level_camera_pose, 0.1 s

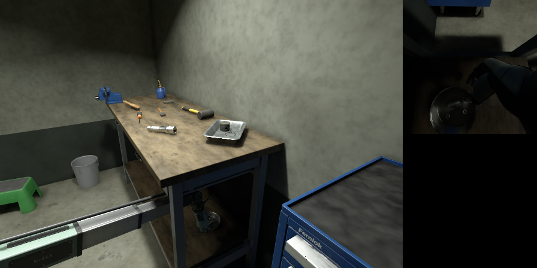R 31 940 958, 25 77 58, 12 57 -81, 27, tips 15 26 125, 21 68 125, 4 68 125, -12 68 122. Camera 1041, 0 37 93, 100 1 0
R508735490525577558512557419027t500500500i500500500m500500500r500500500

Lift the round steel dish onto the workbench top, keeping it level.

R511736491526577558511558419027t500500499
